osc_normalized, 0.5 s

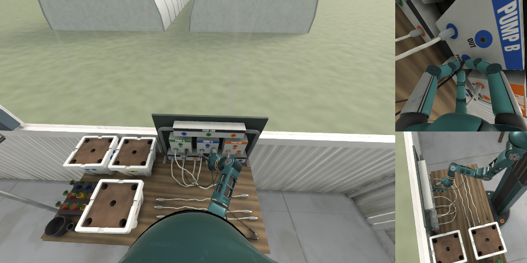R 569 -149 954, 81 -5 -59, 24 -88 41, 14, tips 0 -11 154, 16 9 152, -13 8 152. Base. Camera 108 -8 1694, 67 -7 -74, -10 -100 0

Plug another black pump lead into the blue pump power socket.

[0.025, -0.001, -0.002, 0.000, 0.000, 0.000, 1.00, 0.000, 0.000, 0.000, 0.000, 0.000, 0.000, 0.000, 0.000, 0.000, 0.000, 0.000, 0.000]
